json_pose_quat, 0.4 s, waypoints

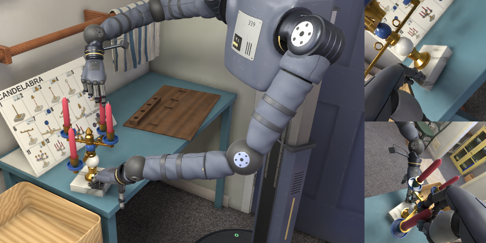R 486 -279 271, 2 2 -100, 29 96 2, 0, tips 17 41 122, 25 65 126, 6 46 121, -10 43 56, -22 42 51. L 520 -75 32, 16 -12 -98, -37 91 -17, 96, tips 15 12 123, 20 -101 125, 5 -106 125, -13 -107 122, -28 -104 102. Base. Camera 735 935 882, -36 -79 -49, -91 40 3
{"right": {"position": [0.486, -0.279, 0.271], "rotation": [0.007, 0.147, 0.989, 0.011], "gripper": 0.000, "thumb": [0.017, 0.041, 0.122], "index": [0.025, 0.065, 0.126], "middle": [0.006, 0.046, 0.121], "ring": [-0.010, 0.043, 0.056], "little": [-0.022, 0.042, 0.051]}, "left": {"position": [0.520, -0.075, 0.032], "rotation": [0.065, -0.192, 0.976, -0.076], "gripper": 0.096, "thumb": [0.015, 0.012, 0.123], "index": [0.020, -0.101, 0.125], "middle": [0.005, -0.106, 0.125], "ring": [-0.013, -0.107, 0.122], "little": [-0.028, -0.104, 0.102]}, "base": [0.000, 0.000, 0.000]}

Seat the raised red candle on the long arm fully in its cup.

{"right": {"position": [0.485, -0.283, 0.255], "rotation": [0.002, 0.144, 0.990, 0.003], "thumb": [0.021, 0.072, 0.104], "index": [0.020, 0.038, 0.115], "middle": [0.005, 0.039, 0.116], "ring": [-0.011, 0.043, 0.056], "little": [-0.021, 0.042, 0.051]}, "left": {"position": [0.519, -0.074, 0.024], "rotation": [0.060, -0.190, 0.978, -0.068], "gripper": 0.086, "index": [0.021, -0.091, 0.127], "middle": [0.005, -0.105, 0.125]}}
